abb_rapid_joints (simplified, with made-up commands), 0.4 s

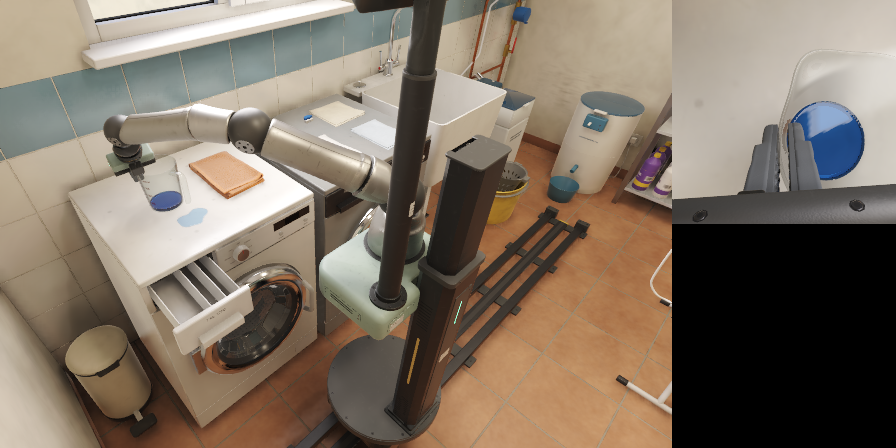R joints -46 60 -25 47 -1 56 44, 702 395 972, 46 -12 -88, -13 -99 7, 6. Torso joints 514. Base. Camera -434 679 1652, 55 -53 -64, -69 -72 1
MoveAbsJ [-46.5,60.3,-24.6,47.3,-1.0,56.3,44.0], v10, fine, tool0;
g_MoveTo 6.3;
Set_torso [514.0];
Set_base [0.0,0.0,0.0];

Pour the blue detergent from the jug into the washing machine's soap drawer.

MoveAbsJ [-46.7,60.6,-24.9,46.8,-1.3,56.9,44.5], v10, fine, tool0;
g_MoveTo 0.0;
